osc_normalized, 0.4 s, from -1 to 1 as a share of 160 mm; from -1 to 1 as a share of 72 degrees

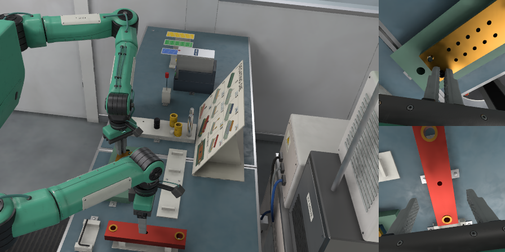R 643 -269 135, 0 -1 -100, 0 -100 1, 78. L 495 66 64, 0 1 -100, -71 -70 -1, 9. Base. Camera 766 -979 1070, -2 77 -63, 99 9 7

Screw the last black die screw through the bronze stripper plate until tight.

[0.000, 0.000, 0.000, 0.000, 0.000, 0.000, -0.42, 0.000, 0.000, 0.000, 0.002, 0.008, -0.714, 1.00, 0.000, 0.000, 0.000]
